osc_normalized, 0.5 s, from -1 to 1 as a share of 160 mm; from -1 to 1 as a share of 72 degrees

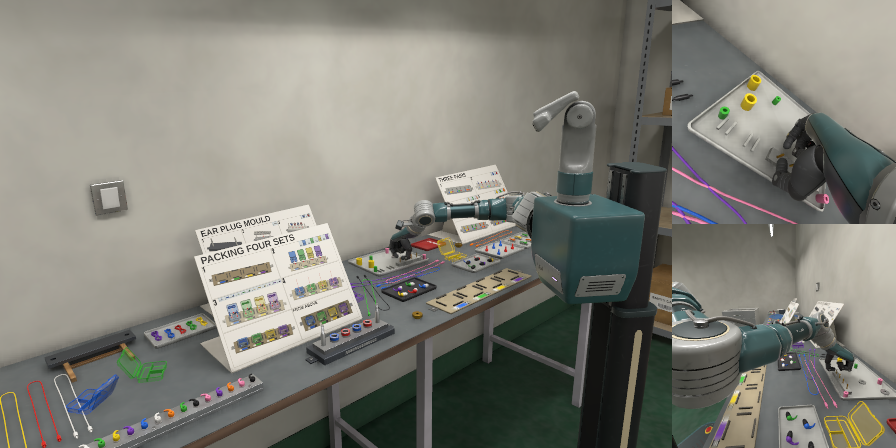R 357 -624 26, 1 0 -100, 56 -83 0, 6, tips 17 32 107, 18 63 108, 6 43 74, -10 40 66, -21 39 59. Base. Camera 640 1098 668, -3 -96 -27, -100 4 -5

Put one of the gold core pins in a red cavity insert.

[-0.001, -0.001, -0.004, 0.000, 0.000, 0.000, 1.00, 0.000, 0.030, -0.006, 0.007, -0.057, -0.005, 0.000, 0.000, 0.000, 0.000, 0.000, 0.000, 0.000, 0.000, 0.000, 0.000, 0.000, 0.000]
